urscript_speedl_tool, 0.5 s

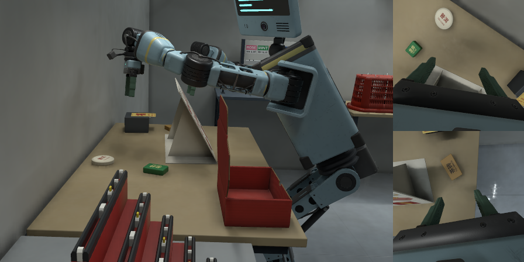R -17 302 2003, -18 98 -5, -21 2 98, 66. L -245 250 1565, -7 99 -15, -29 13 95, 95. Base. Camera 484, 1 24 97, 100 -4 0

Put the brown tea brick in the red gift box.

speedl(in_tool([0.086, -0.020, -0.010, 0.14, 0.22, -0.63]), a=5) # right
rq_move(102) # right
speedl(in_tool([0.109, -0.099, 0.156, -0.18, 0.47, 0.25]), a=5) # left
rq_move(34) # left
set_base([0.000, -0.001, 0.000])
